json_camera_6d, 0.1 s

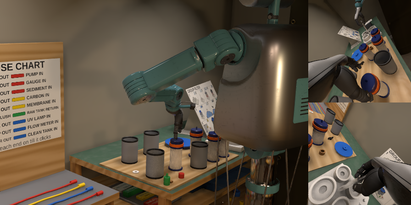R 412 63 2120, -2 98 21, -94 -9 33, 12, tips 13 32 124, 24 62 125, 5 57 125. L 99 131 1727, -3 98 20, -17 20 -97, 77, tips 15 -1 124, 24 -92 125, 6 -93 125. Base. Camera 658, 3 -98 -21
{"right": {"position": [0.412, 0.063, 2.120], "rotation": [-0.336, 0.188, -0.923, -0.942, -0.086, 0.325], "gripper": 0.012, "thumb": [0.013, 0.032, 0.124], "index": [0.024, 0.062, 0.125], "middle": [0.005, 0.057, 0.125]}, "left": {"position": [0.099, 0.131, 1.727], "rotation": [0.985, 0.068, -0.158, -0.168, 0.196, -0.966], "gripper": 0.077, "thumb": [0.015, -0.001, 0.124], "index": [0.024, -0.092, 0.125], "middle": [0.006, -0.093, 0.125]}, "base": [0.000, 0.000, 0.000]}

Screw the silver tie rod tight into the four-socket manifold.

{"right": {"position": [0.412, 0.062, 2.120], "rotation": [0.102, 0.205, -0.973, -0.994, -0.006, -0.106], "gripper": 0.011, "thumb": [0.015, 0.033, 0.125], "index": [0.024, 0.060, 0.126], "middle": [0.006, 0.058, 0.126]}, "left": {"position": [0.098, 0.131, 1.727], "rotation": [0.985, 0.067, -0.158, -0.169, 0.196, -0.966], "gripper": 0.077, "thumb": [0.015, -0.001, 0.124], "index": [0.024, -0.093, 0.125], "middle": [0.006, -0.093, 0.125]}, "base": [0.000, 0.000, 0.000]}
